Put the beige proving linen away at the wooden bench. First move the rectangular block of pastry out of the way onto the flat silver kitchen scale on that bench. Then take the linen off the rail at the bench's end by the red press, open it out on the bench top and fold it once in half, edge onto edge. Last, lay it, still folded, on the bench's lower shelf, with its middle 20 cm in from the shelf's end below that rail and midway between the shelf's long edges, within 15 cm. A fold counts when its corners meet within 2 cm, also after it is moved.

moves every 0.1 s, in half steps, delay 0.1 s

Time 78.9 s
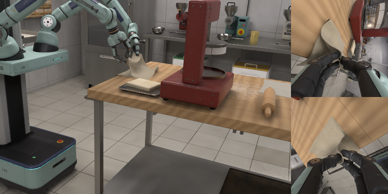C520 R476599707541588524415546474000t500495675i515512675m485508680e367504706 L493600748518547414523413457000t500509678i515492679m485494679e416508824

R534450476530526478500 L543446479492482535500
R534454476531524480500 L543448479492482535500
R536456477532524483500 L543452479491482533500
R539460479534524487500 L543456479491482531500
R539462479536524488500 L543462479490484530500
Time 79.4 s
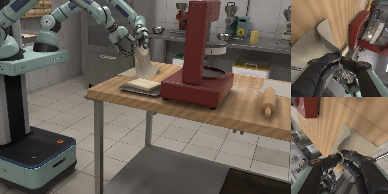C520 R486586702561571535422562509000t500495675i515512675m485508680e364501692 L504586742517546413555423469000t500508678i515492679m485494679e418508815

R538464477537524490500 L544464481490482530500
R540466476538524492500 L544464481489482528500
R538466477538524492500 L541464480489482528500
R539468479538524492500 L541466480489482528500
R539468479538522492500 L543466479489482528500
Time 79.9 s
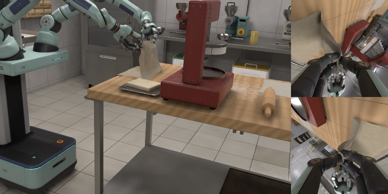C520 R497577696574553541433558546000t500496675i515512675m485508680e365505682 L516577737518543412578439486000t500508678i515492679m485494679e421513809

R541468478536522493500 L546466480487482527500
R544468476532522494500 L545468478486480525500
R546468476531520497500 L547472478486480525500
R547468478530518499500 L550472479485478523500
R550470474529518502500 L551474476483476522500
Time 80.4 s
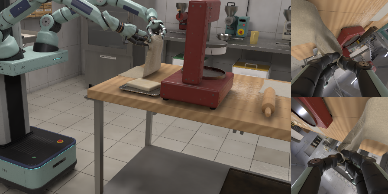C520 R509568690583539540445542573000t500496675i515512675m485508680e369513679 L528569731524537410591458507000t500508678i515492679m485494679e426522803

R551470476527518503500 L551474476482476520500
R551468476526518501500 L551476476482476520500
R549470477524516501500 L549476477483476517500
R543476477520516501500 L541480480487478516500
R534478483515512501500 L532482483490484513500
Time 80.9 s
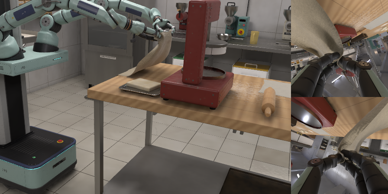C520 R522561684588533535456522587000t500496675i515512675m485508680e376524681 L542562725536530412593478531000t500508678i515492679m485494679e429529797

R524484489513508499500 L522488489492488507500
R514492492508506499500 L516494496493492505500
Rt500517491
L501498502500498500500
R499498498500500500500
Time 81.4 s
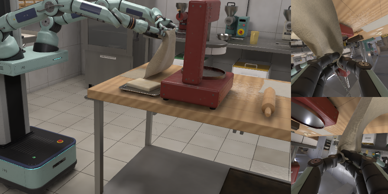C520 R526559682589531534460517590000t500497675i515512675m485508680e378529682 L545561723540527413592483537000t500508678i515492679m485494679e430531796

R499498498
hold
hold
hold
hold
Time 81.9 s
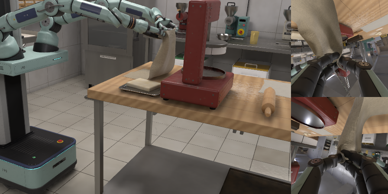C520 R526559682589531534460517590000t500497675i515512675m485509680e378529682 L545561723540528413591483537000t500508678i515492679m485494679e429531796

hold
hold
hold
hold
hold
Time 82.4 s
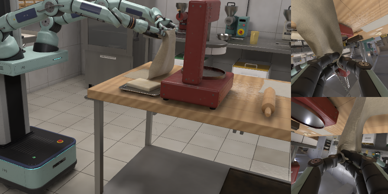C520 R526559682589531534460517590000t500497675i515512675m485509680e378529682 L545561723540528413591483537000t500508678i515492679m485494679e429531796

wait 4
R497500499
R494504500496498500500 L496504501501502497500
R488508502491498499500 L493508503504506494500
R481518505487494501500 L484516504508512486500
R471524507481492501500 L479522506510518481500
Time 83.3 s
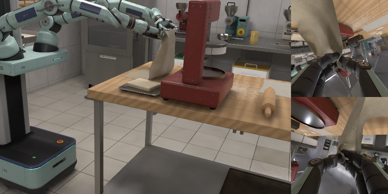C520 R524560683589532534459521589000t500497675i515512675m485509680e377526682 L544562724538528412592479534000t500508678i515492679m485494679e430531797

R462532508472490500500 L472528506513522478500
R458536512470488499500 L467532504516526475500
R456538513468486501500m500477489 L465534505517528472500
R455538511468486501500 L468536506517528472500
R458538512467486502500i500494498 L469534508515528473500
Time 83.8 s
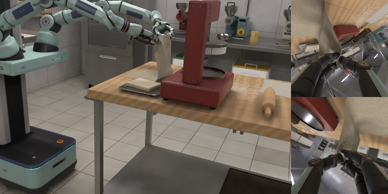C520 R514569685585541533450542576000t500497675i515512675m485509680e371515680 L536570725526533409589456509000t500508678i515492679m485494679e431534799

R458538514467486502500 L467534509515528473500
R462538517467484504500 L468536510517528472500
R465538516468482506500i500494498 L468538512517530472500
R467538515468480506500 L470538516517530472500
R469536519470480505500 L470538518517530472500
